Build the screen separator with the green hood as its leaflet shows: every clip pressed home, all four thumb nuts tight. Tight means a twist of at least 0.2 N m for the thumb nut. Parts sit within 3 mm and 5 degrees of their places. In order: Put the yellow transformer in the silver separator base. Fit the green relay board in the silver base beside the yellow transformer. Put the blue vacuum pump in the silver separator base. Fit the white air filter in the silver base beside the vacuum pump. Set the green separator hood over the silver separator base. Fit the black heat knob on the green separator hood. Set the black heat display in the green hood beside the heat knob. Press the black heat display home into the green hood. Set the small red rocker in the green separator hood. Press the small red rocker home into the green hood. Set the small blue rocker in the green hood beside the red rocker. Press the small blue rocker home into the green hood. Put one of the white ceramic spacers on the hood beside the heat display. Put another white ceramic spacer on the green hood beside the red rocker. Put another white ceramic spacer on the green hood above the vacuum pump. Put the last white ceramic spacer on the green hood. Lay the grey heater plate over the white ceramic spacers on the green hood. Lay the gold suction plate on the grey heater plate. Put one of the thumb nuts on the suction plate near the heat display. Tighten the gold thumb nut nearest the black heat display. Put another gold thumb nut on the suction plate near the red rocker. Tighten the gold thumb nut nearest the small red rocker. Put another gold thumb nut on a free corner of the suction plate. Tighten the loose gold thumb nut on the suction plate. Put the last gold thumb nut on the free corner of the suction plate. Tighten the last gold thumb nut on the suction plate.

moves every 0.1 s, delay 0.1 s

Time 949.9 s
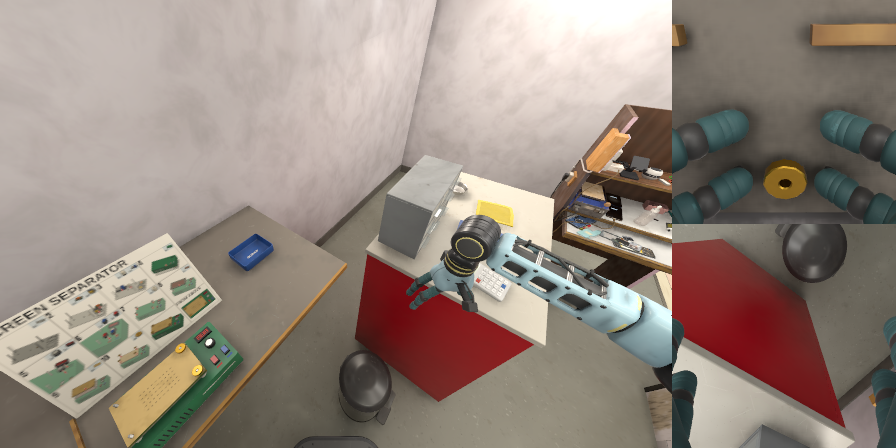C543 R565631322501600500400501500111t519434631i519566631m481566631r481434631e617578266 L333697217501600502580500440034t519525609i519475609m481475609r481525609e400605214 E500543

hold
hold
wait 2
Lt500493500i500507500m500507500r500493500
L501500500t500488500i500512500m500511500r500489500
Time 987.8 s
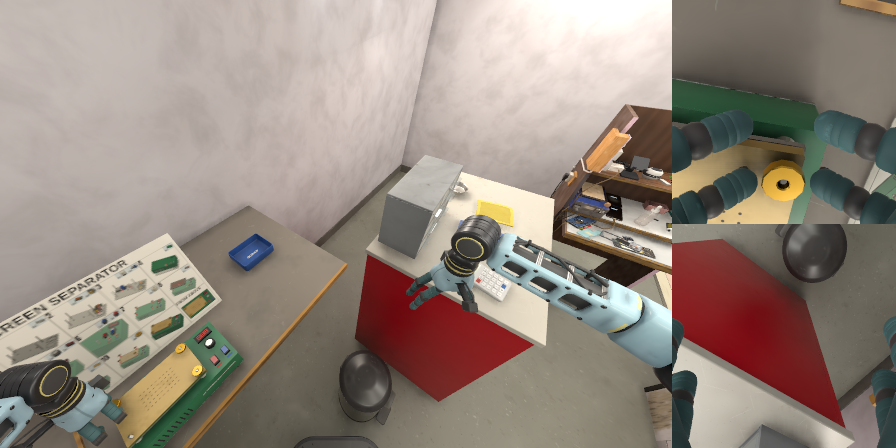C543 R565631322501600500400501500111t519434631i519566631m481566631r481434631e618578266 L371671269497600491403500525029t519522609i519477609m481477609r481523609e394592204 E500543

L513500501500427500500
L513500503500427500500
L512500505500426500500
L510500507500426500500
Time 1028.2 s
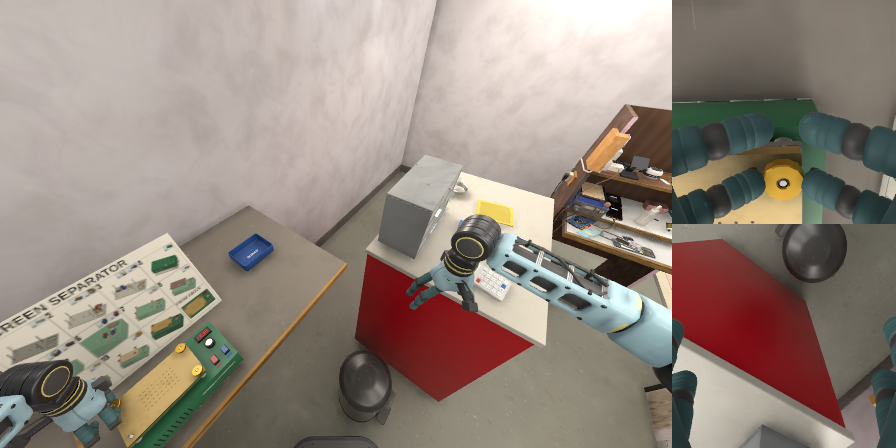C543 R565631322501600500400501500111t519434631i519566631m481566631r481434631e617578266 L368672271493600493428500569011t519515607i519487606m481482608r481518608e388585206 E500543

hold
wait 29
Lt500501500i500499501m500503498r500497498
Lt500504501i500495502m500500499r500501499
Lt500507502i500491503m500496501r500504501
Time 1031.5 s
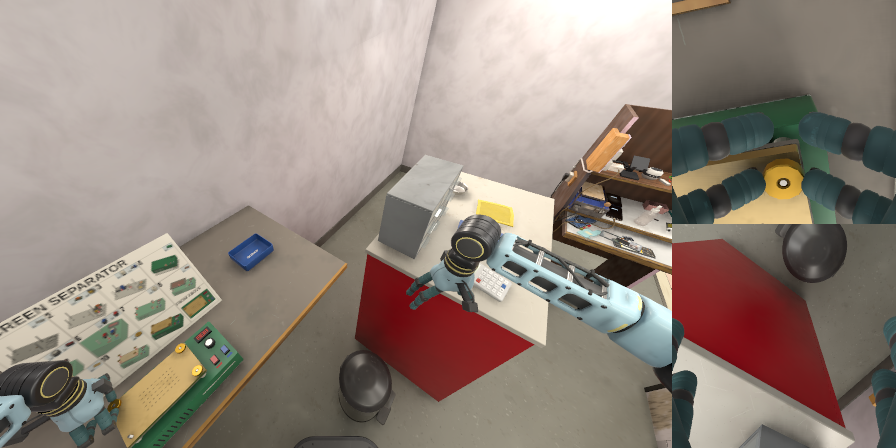C543 R565631322501600500400501500111t519434631i519566631m481566631r481434631e618578266 L368671271493600494432500573012t519515607i519487606m481482608r481518608e387584206 E500543

Lt500507502m500496501r500505501
Li500494501m500496501
hold
L502500498500492500500m500499500r500501500
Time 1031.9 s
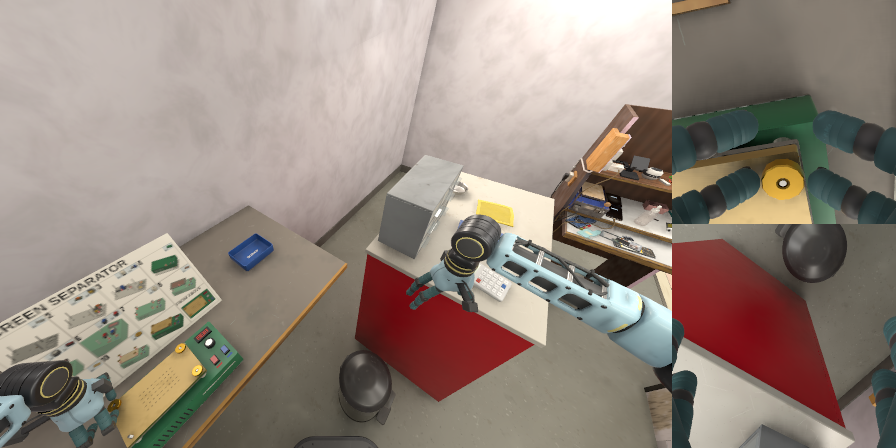C543 R565631322501600500400501500111t519434631i519566631m481566631r481434631e618578266 L368672271493600494432500574027t519522609i519479609m481478609r481522609e387584206 E500543

L503500497500480500500
L506500495500463500500e512517496
L508499494501446500500
L511499495500435500500
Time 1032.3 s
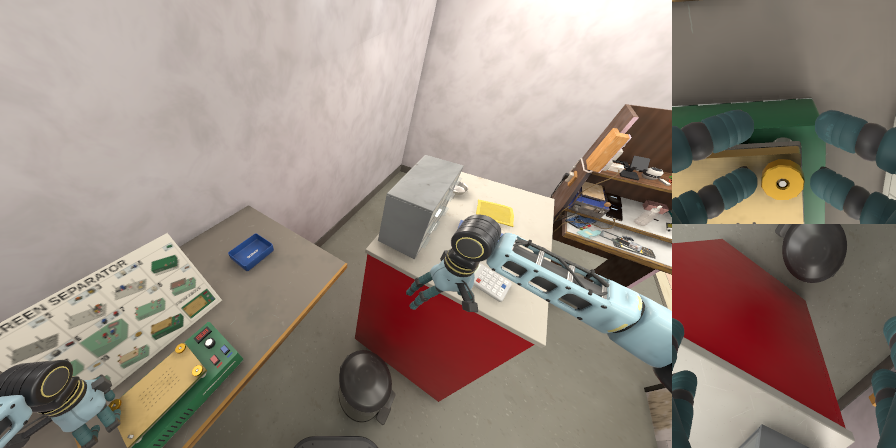C543 R565631322501600500400501500111t519434631i519566631m481566631r481434631e618578266 L369672270495600492416500554029t519523609i519478609m481477609r481523609e390588205 E500543

L512499497500429500500
L513500500500427500500
L512500502500427500500
L512500504500426500500
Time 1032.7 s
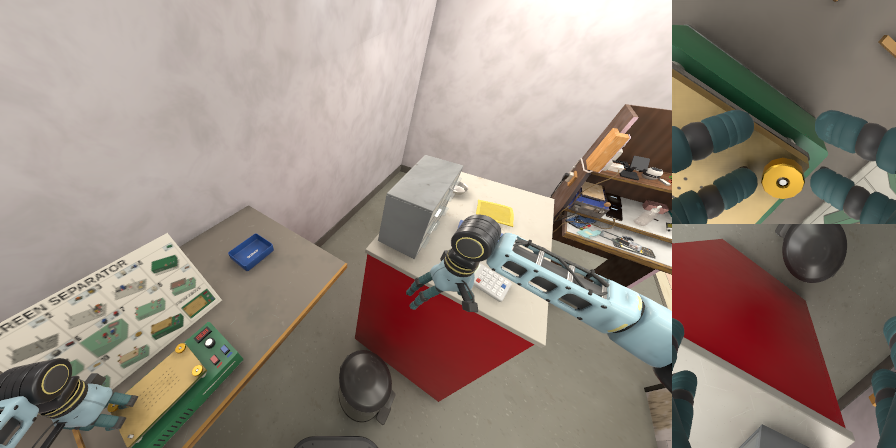C543 R565631322501600500400501500111t519434631i519566631m481566631r481434631e618578266 L373671270502600491402500478029t519523609i519478609m481477609r481523609e398597205 E500543

L511500505500426500500
L509500507500426500500e532531509
L507500509500426500500
L504500511500426500500
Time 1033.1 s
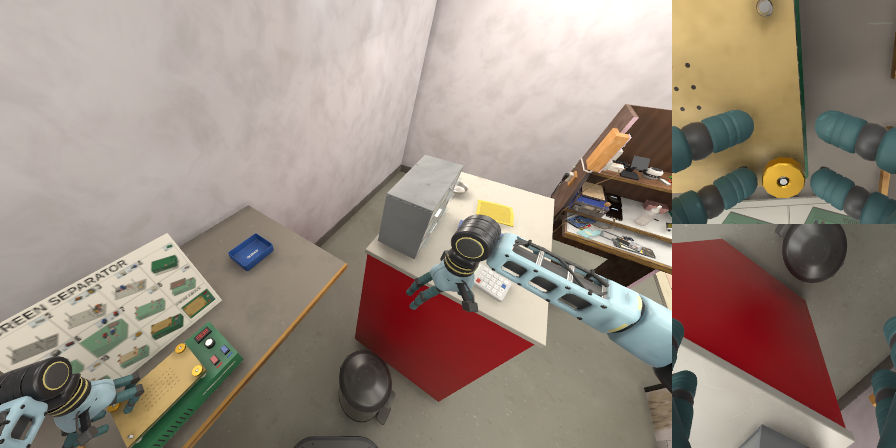C543 R565631322501600500400501500111t519434631i519566631m481566631r481434631e618578266 L375671272508600495450500413029t519523609i519478609m481477609r481523609e407607207 E500543

L502500511501427500500
L500500511501427500500
L497500510501427500500
L495499510500426500500
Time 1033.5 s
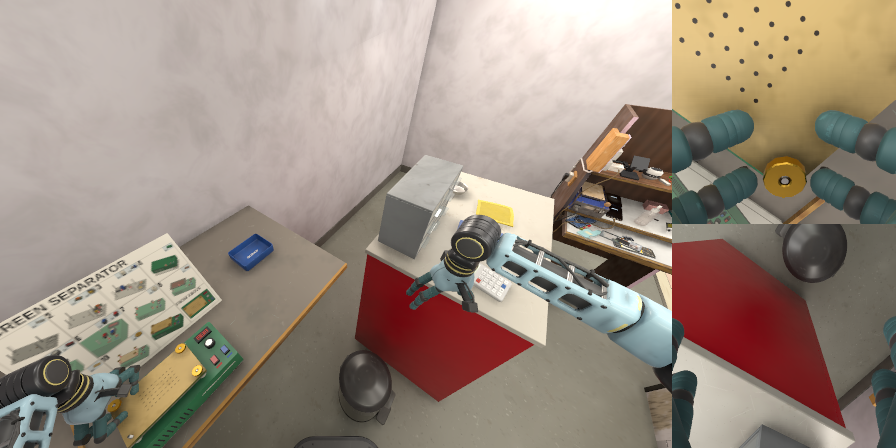C543 R565631322501600500400501500111t519434631i519566631m481566631r481434631e617578266 L376672275509600502520500402029t519523609i519478609m481477609r481523609e415613211 E500543

L493499508500426500500
L491500506500426500500
L489500505500426500500
L489500502500426500500
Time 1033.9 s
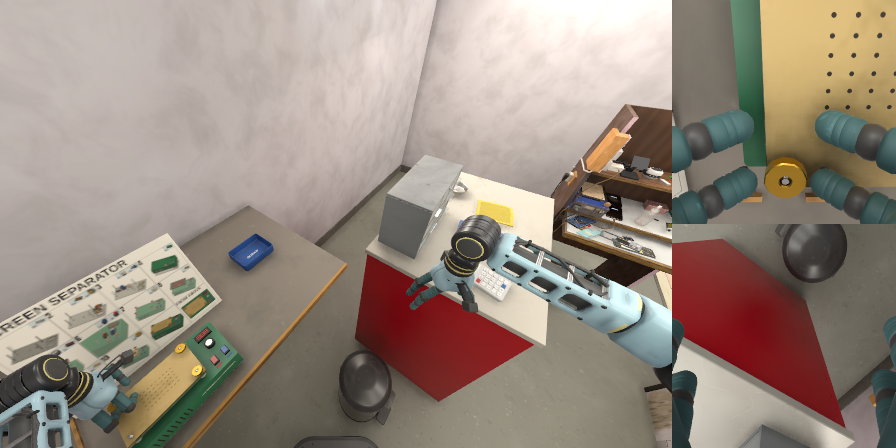C543 R565631322501600500400501500111t519434631i519566631m481566631r481434631e617578266 L374671278505600508586500449029t519523609i519478609m481477609r481523609e425620219 E500543

L489500499500426501500
L489500496500426501500
L489499494499427501500
L490499492499427501500
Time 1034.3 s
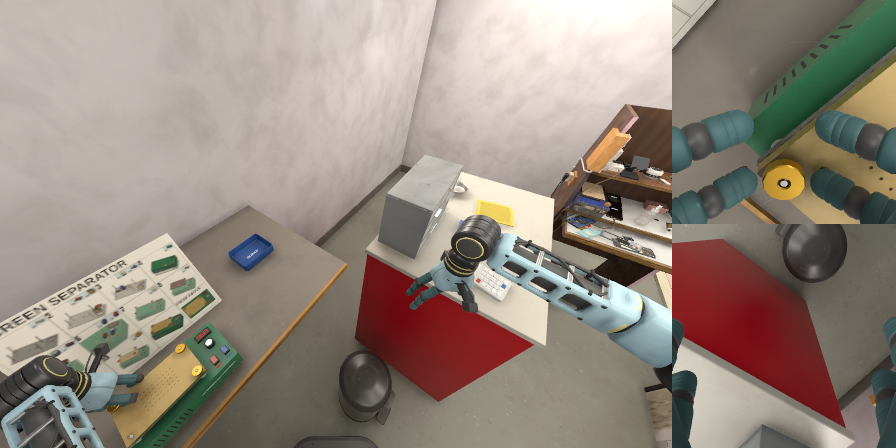C543 R565631322501600500400501500111t519434631i519566631m481566631r481434631e617578266 L369672278497599509592499539029t519523609i519478609m481477609r481523609e435623233 E500543

L492499490499427501500
L494500490500434501500
L497500491500446501500
L498500493499464501500
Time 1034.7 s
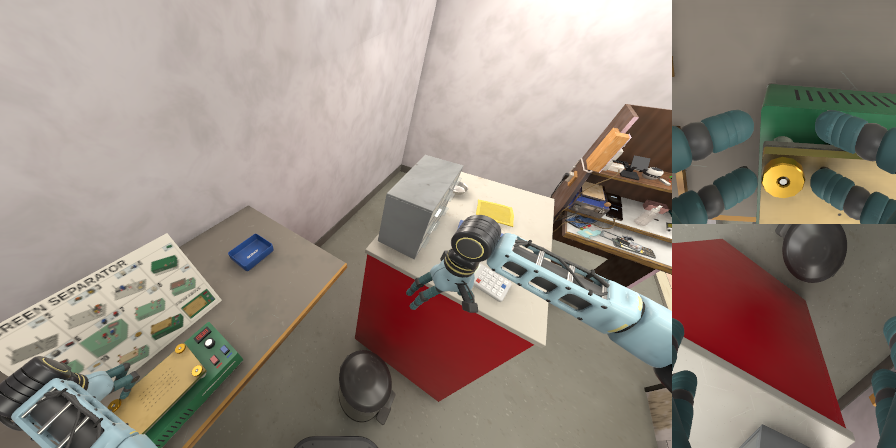C543 R565631322501600500400501500111t519434631i519566631m481566631r481434631e617578266 L367672275492600505537499593029t519523609i519478609m481477609r481523609e442623244 E500543

L499499496499480501500
hold
hold
hold
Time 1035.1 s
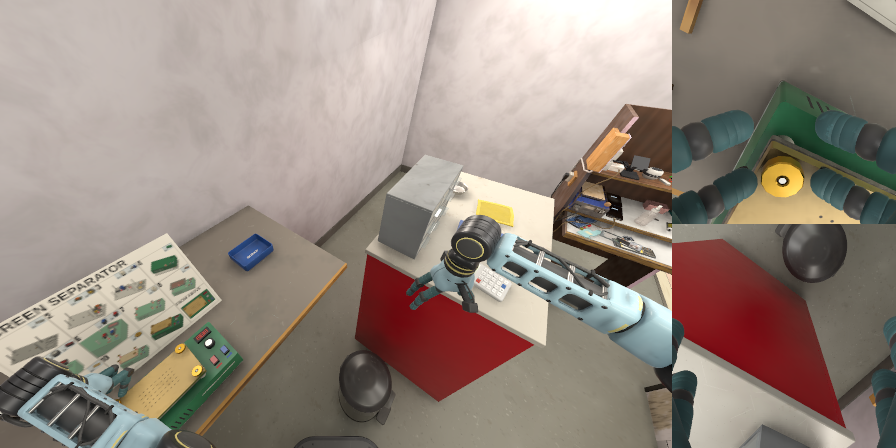C543 R565631322501600500400501500111t519434631i519566631m481566631r481434631e617578266 L367672274490600502514500599029t519523609i519478609m481477609r481523609e443623246 E500543

hold
Lt500495500i500505500m500505500r500495500
hold
Lt500495500m500505500r500495500
Lt500495500i500505500m500500499r500495500
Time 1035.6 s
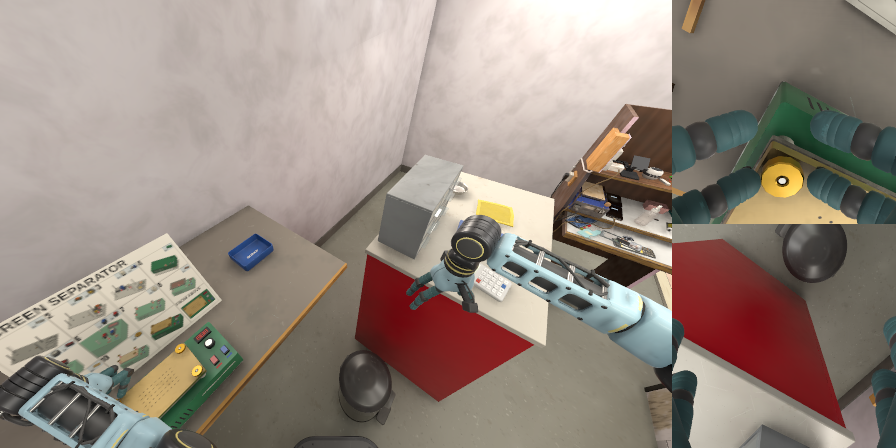C543 R565631322501600500400501500111t519434631i519566631m481566631r481434631e617578266 L367671274490599501514500599021t519519609i519481609m481481609r481519609e443623246 E500543

Lt500495500i500505501m500499500r500500499
Lt500500499i500501500m500502499r500499499
Lt500500499i500501499m500505498r500496498
Lt500499498i500502497m500507497r500494497
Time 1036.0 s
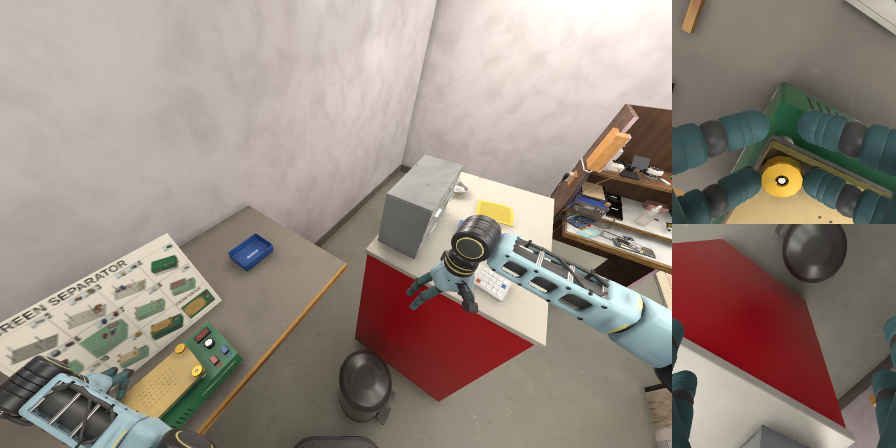C543 R565631322501600500400501500111t519434631i519566631m481566631r481434631e617578266 L367671274490599501514500599014t519515608i519485609m481481609r481518609e443623246 E500543

hold
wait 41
L500500499500503500500
L500500501500512500500
L501500503500524500500
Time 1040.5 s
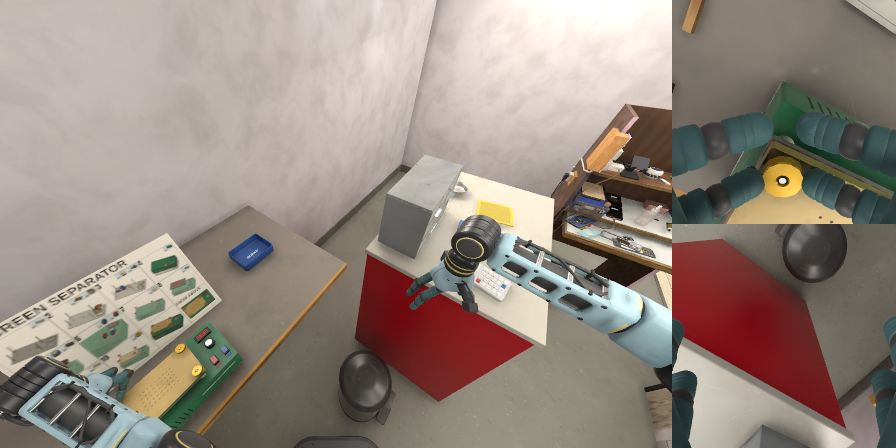C543 R565631322501600500400501500111t519434631i519566631m481566631r481434631e617578266 L367671274490599502516500599010t519513607i519487606m481482609r481518609e443623246 E500543

L502501505500540499500
L504501506500552499500
L505501506500560500500
L506500506500563500500e481500467
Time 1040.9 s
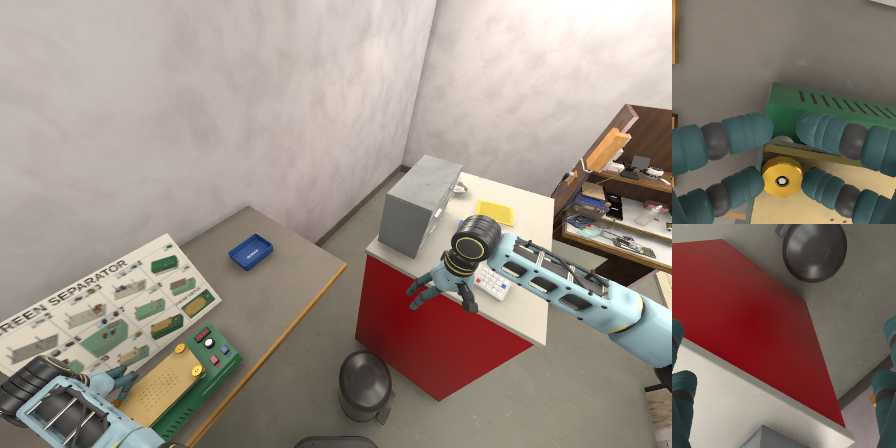C543 R565631322500600500400500500111t519434631i519566631m481566631r481434631e617578266 L368672276491600504549500587010t519513607i519487606m481482609r481518609e440623241 E500543

L508500505501564500500
L509500504500564499500
L510501502500564499500
L510501501500564499500
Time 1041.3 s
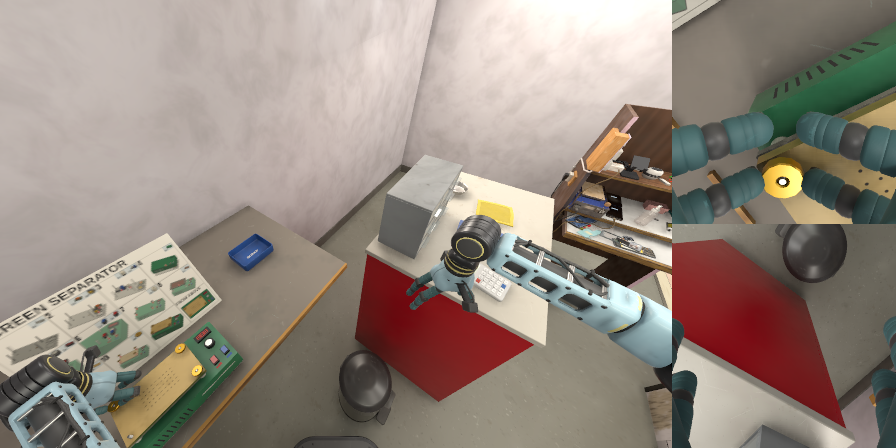C543 R565631322500600500400500500111t519434631i519566631m481566631r481434631e617578266 L370672278496600508594501534010t519513607i519487606m481482609r481518609e435623231 E500543

L510500499501564499500
L510500497501564499500
L510499495500564499500
L509499493500564499500
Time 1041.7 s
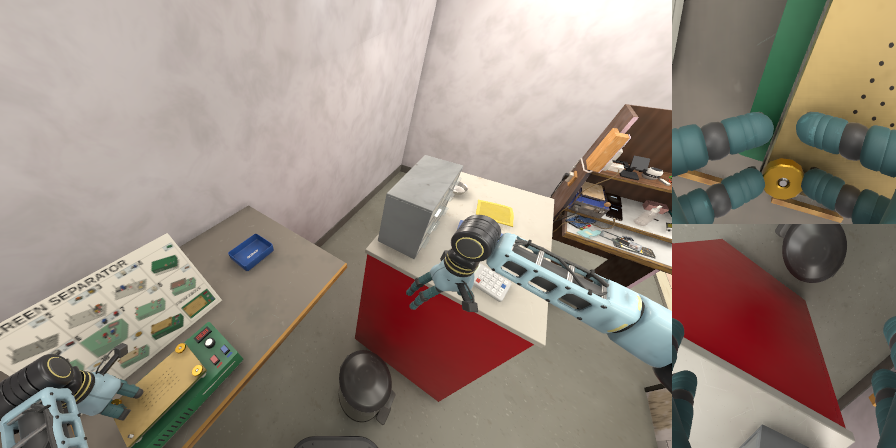C543 R565631322500600500400500500111t519434631i519566631m481566631r481434631e617578266 L373672278503600508589501455010t519513607i519487606m481482609r481518609e425620219 E500543

L507499491500564499500
L506500490500564499500
L504500489500564499500
L503500489500564499500
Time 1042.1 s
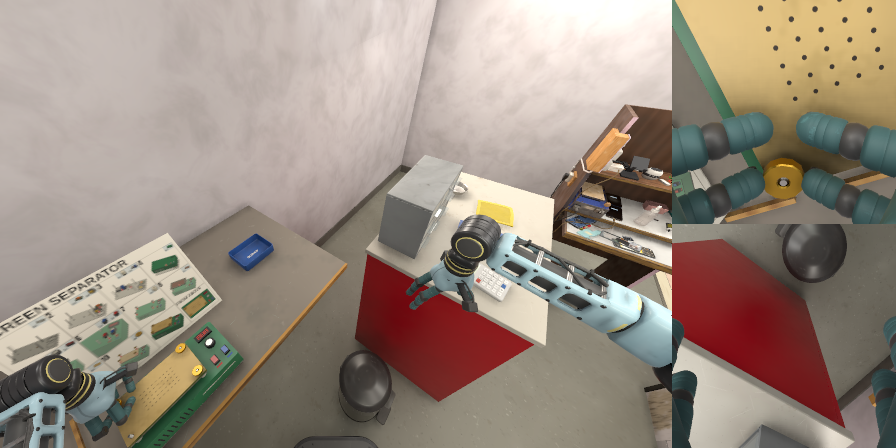C543 R565631322501600500400501500111t519434631i519566631m481566631r481434631e618578266 L376672276508600504538500407010t519513607i519487606m481482609r481518609e416614212 E500543

L501500489500564499500
L499500489500564499500
L497499490499564500500
L495499491499564500500
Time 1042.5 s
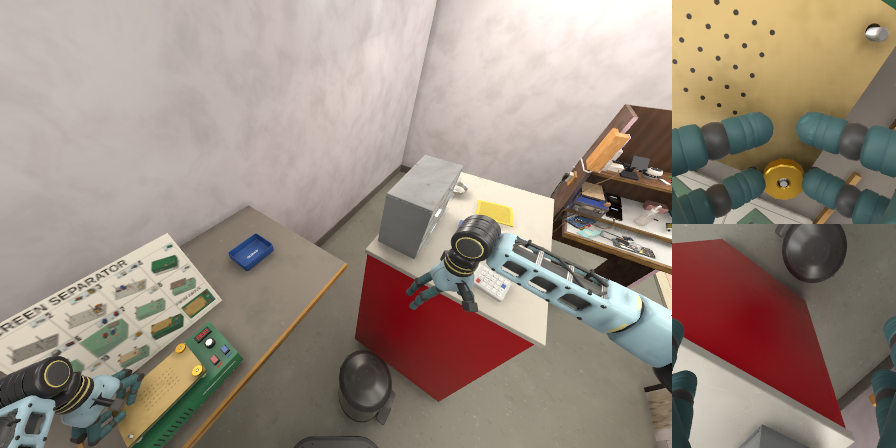C543 R565631322501600500400501500111t519434631i519566631m481566631r481434631e618578266 L376672273508600497467500406010t519513607i519487606m481482609r481518609e407607207 E500543

L494499491500564500500
L493499492500564499500
L492499493500564500500
L491500495500564500500e478476499
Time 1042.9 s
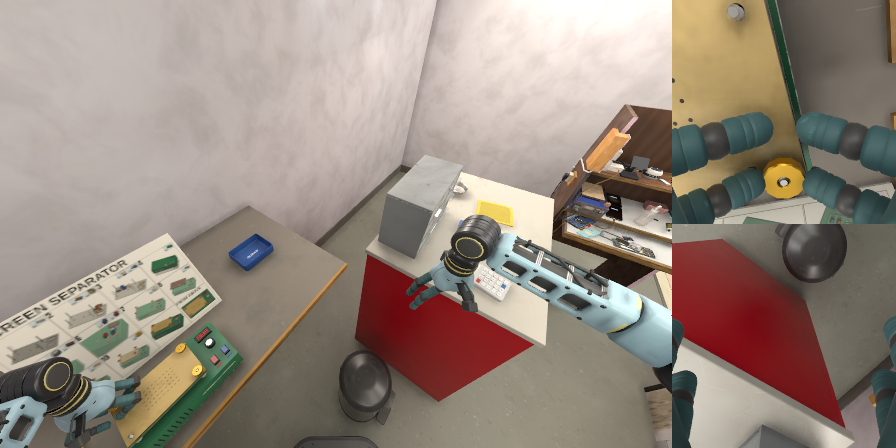C543 R565631322501600500400501500111t519434631i519566631m481566631r481434631e618578266 L374672270504600492413500451010t519513607i519487606m481482609r481518609e398598205 E500543

L490500497500564500500t500499500i500502500m500505498r500495498
L490499500500564500500
L490499502499564500500t500499500
L491500503499561500500
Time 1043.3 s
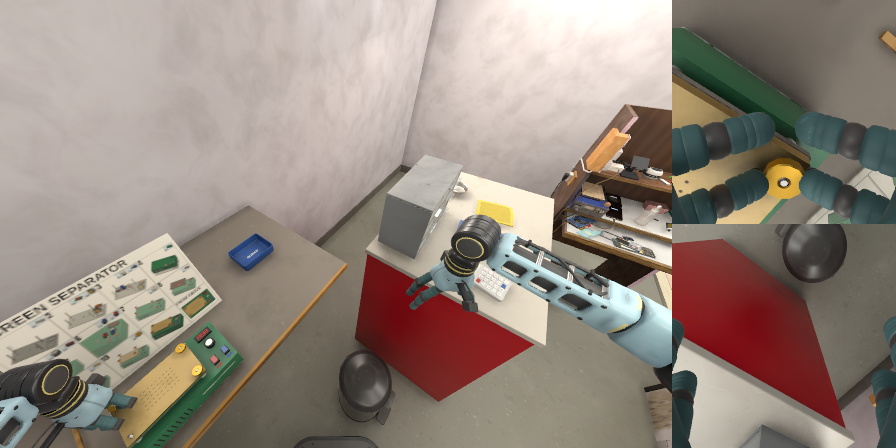C543 R565631322501600500400501500111t519434631i519566631m481566631r481434631e618578266 L371672270499600491401500511008t519513607i519488606m481484608r481516609e393592205 E500543

L493500503500552500500
L495501502500540500500
L496501499500525500500
Lr500495497
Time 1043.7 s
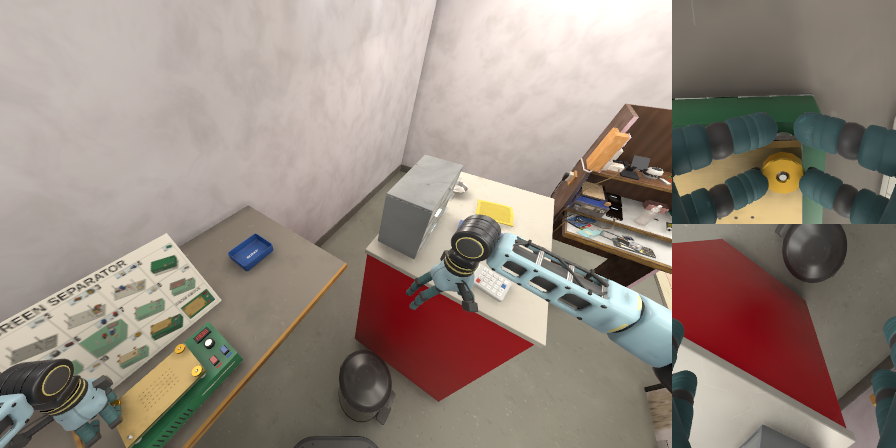C543 R565631322500600500400500500111t519434631i519566631m481566631r481434631e617578265 L369671271493600493428500569007t519512607i519489606m481484608r481516609e387584206 E500543

L497501497
hold
hold
L500500499500500500500
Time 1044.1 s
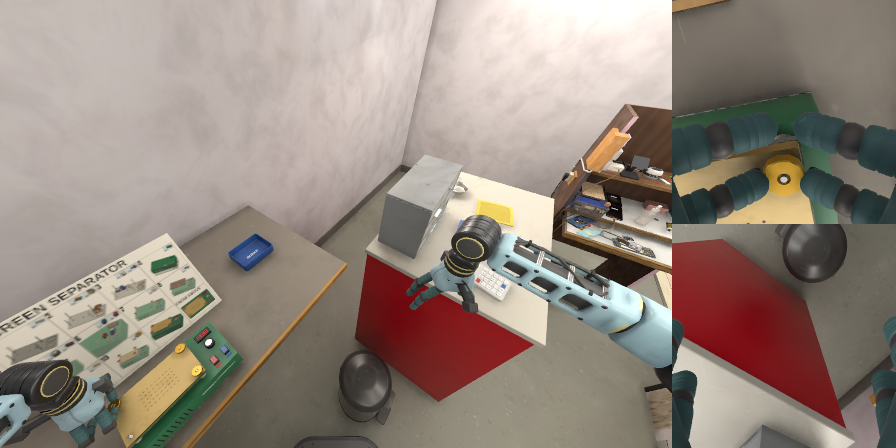C543 R565631322501600500400501500111t519434631i519566631m481566631r481434631e617578266 L368671271493600494433500574007t519512607i519489606m481484608r481517609e387584207 E500543

hold
hold
hold
hold
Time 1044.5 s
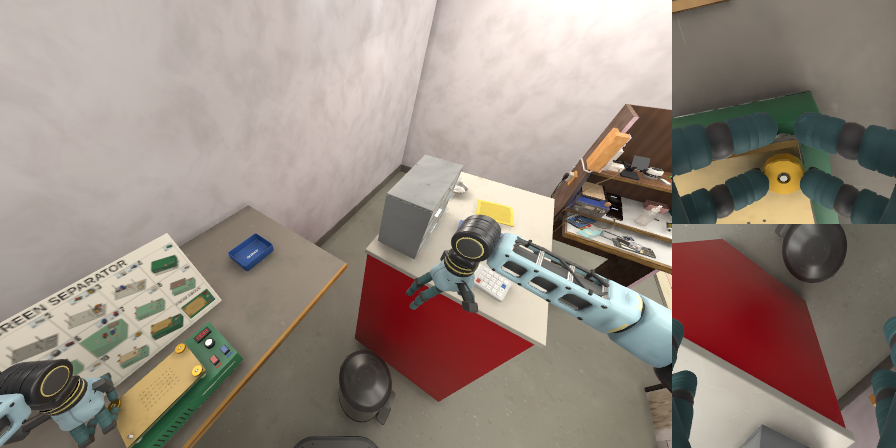C543 R565631322501600500400501500111t519434631i519566631m481566631r481434631e617578266 L368671271493600494433500575007t519512607i519489606m481484608r481517609e387584207 E500543

L500500499500500500500
hold
Li500499501m500503499r500495498
hold
L500500499
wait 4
Lt500502501i500497500m500502499r500497498
Lt500506501i500494501m500498500r500501499
Lt500507502i500492502m500496501r500503500
Lt500506501r500503500
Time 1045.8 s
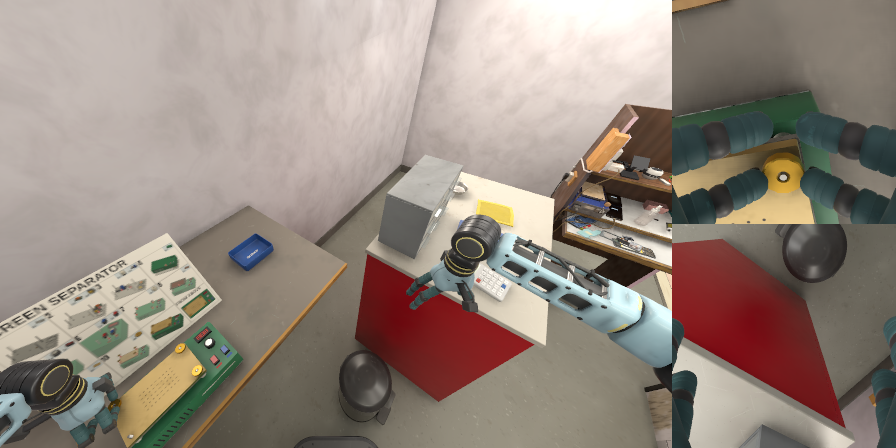C543 R565631322501600500400501500111t519434631i519566631m481566631r481434631e617578266 L369671271493600493433500575015t519516608i519485608m481483608r481518609e387584207 E500543

Lm500497501
L500499499500497500500
L501499497500488501500
L502499495500477501500m500501500
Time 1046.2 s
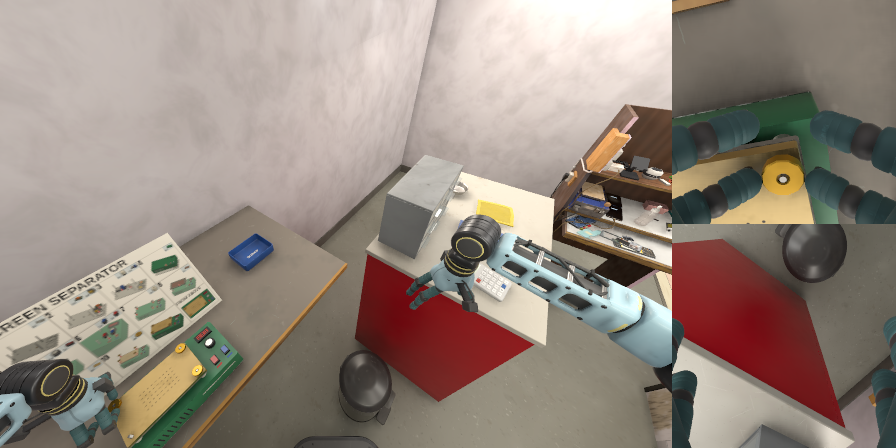C543 R565631322501600500400501500111t519434631i519566631m481566631r481434631e618578266 L369671271494600493432500573024t519520609i519480609m481480609r481520609e387584207 E500543

L504498493501462501500m500501500
L507498494501450500500
L509498495500442500500
L510499496500442500500
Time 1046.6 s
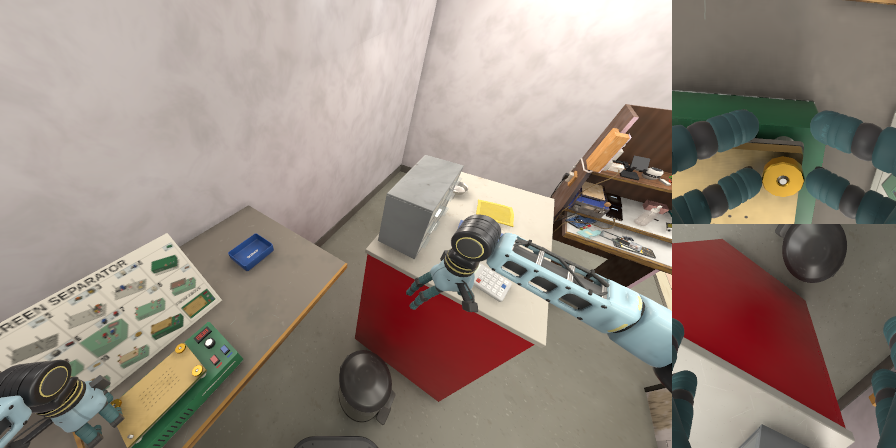C543 R565631322501600500400501500111t519434631i519566631m481566631r481434631e618578266 L369671270495600492411499546024t519520609i519480609m481480609r481520609e390587205 E500543

L509499497500449500500
L507499498500460500500
L504499499500475500500
hold
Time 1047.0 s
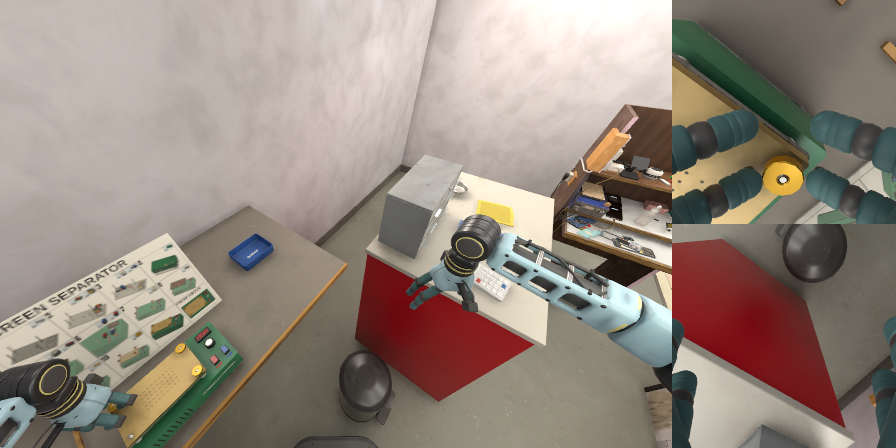C543 R565631322501600500400501500111t519434631i519566631m481566631r481434631e618578266 L372671269501600491401499485024t519520609i519480609m481480609r481520609e395594204 E500543

hold
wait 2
Lt500499500i500501500m500501500r500499500
L501499500t500495500i500505500m500505500r500495500
L502499500m500503500
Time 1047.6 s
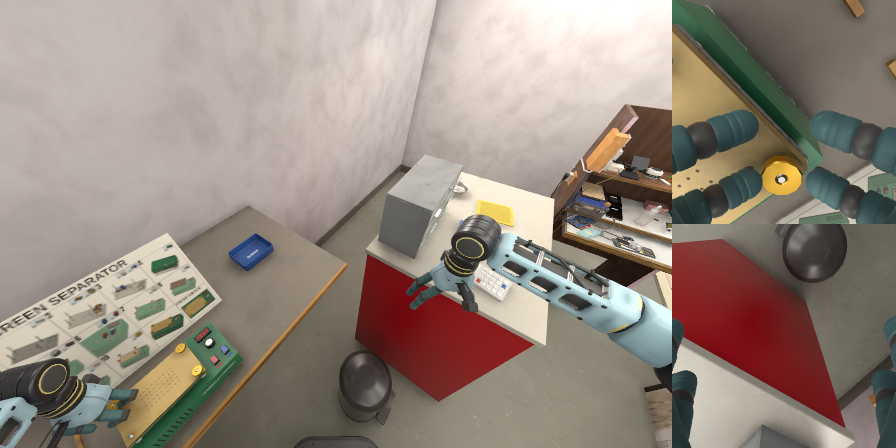C543 R565631322501600500400501500111t519434631i519566631m481566631r481434631e618578266 L372671269502600491402500478023t519520609i519480609m481481609r481520609e396594204 E500543

Lt500495500i500505500m500499500r500495500
L501500500t500495500i500505500r500500499
Lt500495500i500505500r500500499
Lt500495500i500505500
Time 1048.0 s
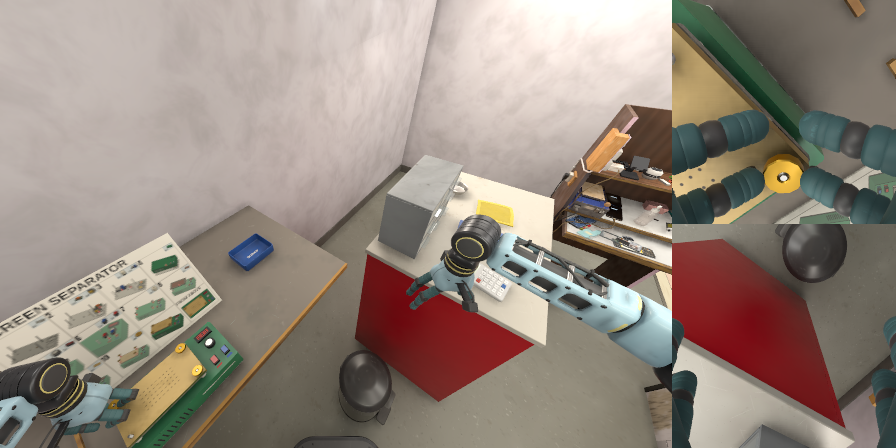C543 R565631322501600500400501500111t519434631i519566631m481566631r481434631e618578266 L373671270502600491402500478011t519513609i519486609m481481609r481518610e396595204 E500543

Lt500495500i500505500
Lt500495500i500505500
Lt500495500i500505500
Lt500499500i500501500m500501500
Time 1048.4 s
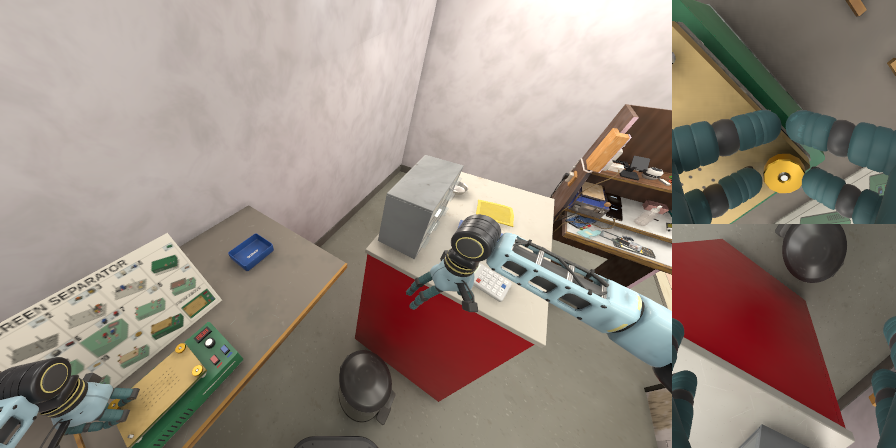C543 R565631322501600500400501500111t519434631i519566631m481566631r481434631e618578266 L373671270502600491402500478000t519507609i519492609m481480609r481518609e396595204 E500543

Lt500499498i500503497m500505497r500495497
hold
Lt500498498i500504497m500505498r500494498
hold
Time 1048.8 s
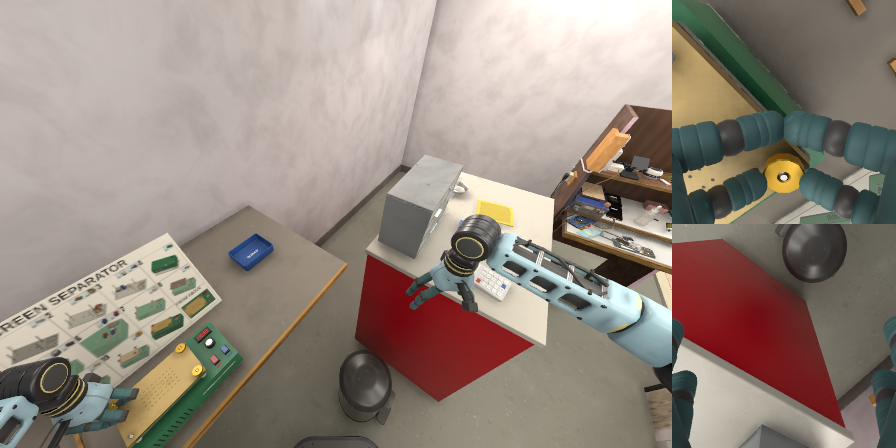C543 R565631322501600500400501500111t519434631i519566631m481566631r481434631e618578266 L373670270502600491402500478000t519506608i519493608m481484607r481516607e396595204 E500543

hold
Lt500498499i500504498m500503499r500496498
Lt500497499r500495498
Lt500497498i500505497m500504498r500495497
Lt500496498m500505498r500494497
Li500506496r500493497
Lt500496497i500507495m500506497r500492496
Lt500495497m500507496
Li500508495r500491495
Lt500495496i500508494m500508495r500490494
Lt500495496i500509493m500509495
Lt500494495m500509494r500489493
Li500510492m500510494
Lm500510493r500488492
Lt500493495i500511491m500511493r500487492
Lm500512492r500487491
L501501498500501500500t500493494i500512490r500486491
L501501498500502500500t500492494m500513491r500486490
L501502499499503500500i500513489r500485490
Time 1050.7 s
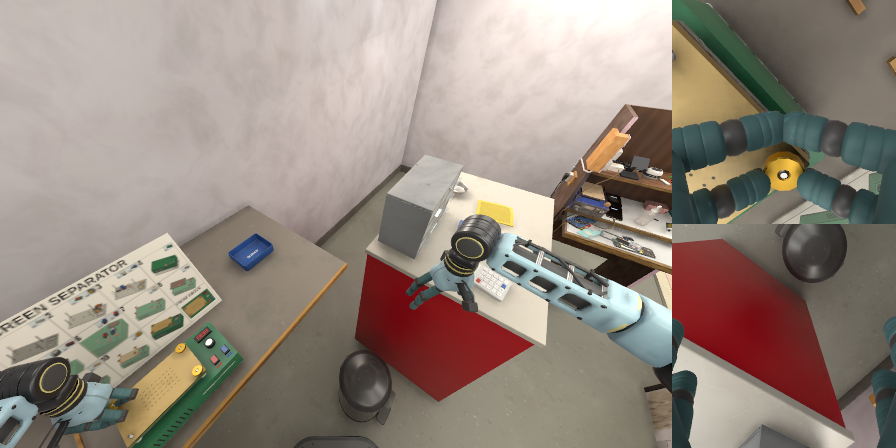C543 R565631322501600500400501500111t519434631i519566631m481566631r481434631e618578266 L373670270501600491402499479000t519505607i519495608m481485607r481515608e396594204 E500543

L500502499499504500500t500492493m500514490r500485489
L500502499499504500500i500514488r500484489
L500502499500504500500t500491493m500515489r500484488
Li500514487r500483488
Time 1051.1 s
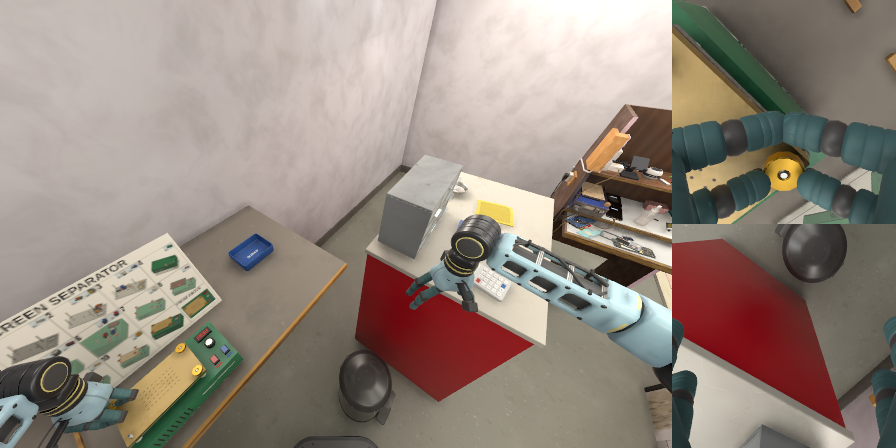C543 R565631322501600500400501500111t519434631i519566631m481566631r481434631e617578266 L372670270501600491402499482000t519505607i519495608m481485607r481515608e395594205 E500543

L500502499500503499500t500491492i500515486m500516488r500483487
Lt500490492r500482486
Lm500517487
L501502499499502500500t500490491i500516485m500517486r500481485
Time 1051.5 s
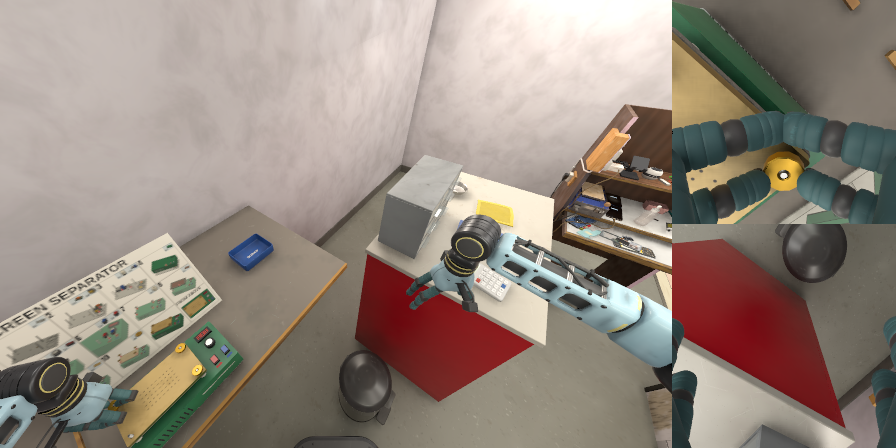C543 R565631322501600500400501500111t519434631i519566631m481566631r481434631e617578266 L372670270501600491401500484000t519505607i519495608m481485608r481515608e395594205 E500543

Li500516484
L501502499499502500500t500489491i500517484m500518485r500480484
L500500499500500500500t500489490i500517483r500480483
Lm500519484
hold
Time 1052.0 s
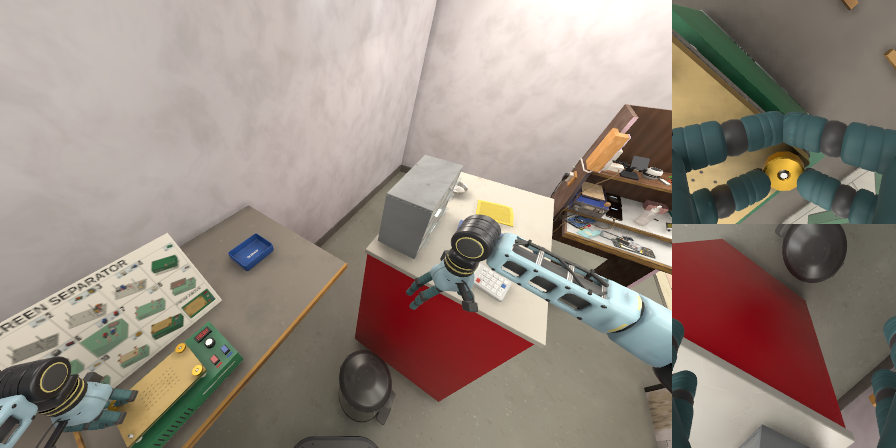C543 R565631322501600500400501500111t519434631i519566631m481566631r481434631e617578266 L372670270501600491401499485000t519504607i519495608m481485608r481515608e395594205 E500543

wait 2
L500500500500501500500
L500501500500502500500
L500501500500503500500
L500501500500504500500
